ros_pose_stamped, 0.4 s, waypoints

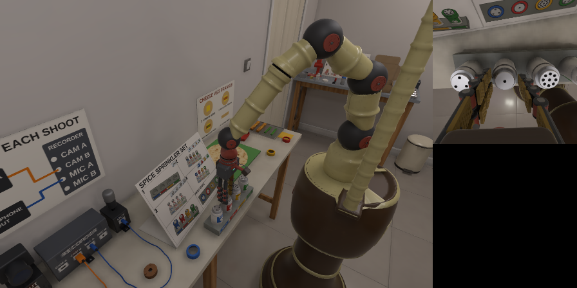R 404 334 978, 0 0 -100, 0 -100 0, 44. Base. Camera 51 953 1695, 46 -70 -55, -83 -56 1
pose: {position: {x: 0.4036, y: 0.3344, z: 0.9784}, orientation: {x: 1.000, y: 0.000, z: -0.001, w: 0.002}}
gripper: {position: 0.0444}
base: {forward: 0.0000, left: 0.0000, turn_left: 0.000}

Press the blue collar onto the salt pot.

pose: {position: {x: 0.4049, y: 0.4090, z: 1.0076}, orientation: {x: 1.000, y: 0.000, z: 0.000, w: 0.001}}
gripper: {position: 0.0784}
base: {forward: 0.0000, left: -0.0001, turn_left: 0.000}
